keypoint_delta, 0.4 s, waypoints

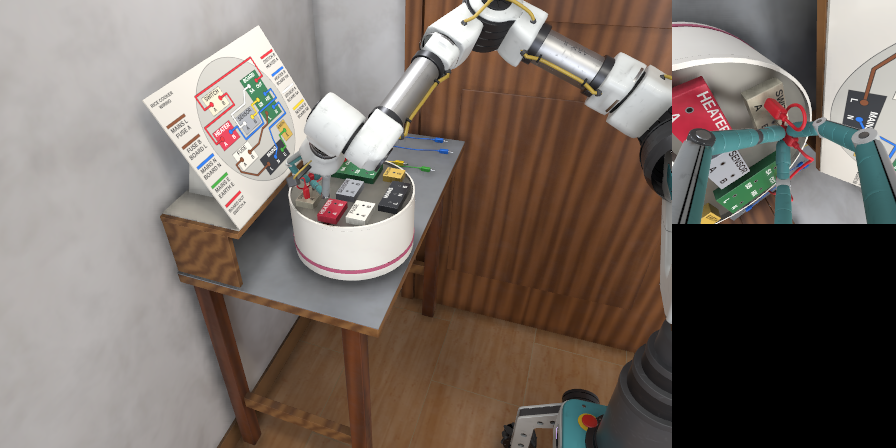R -90 616 948, -21 76 61, -27 -65 71, 5, tips 0 -5 197, 9 5 198, -10 5 198. Base. Camera 1553, -4 61 79, 100 7 0

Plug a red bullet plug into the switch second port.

R500510499501502498499497504t500503500i476496491m524496491 B500500500
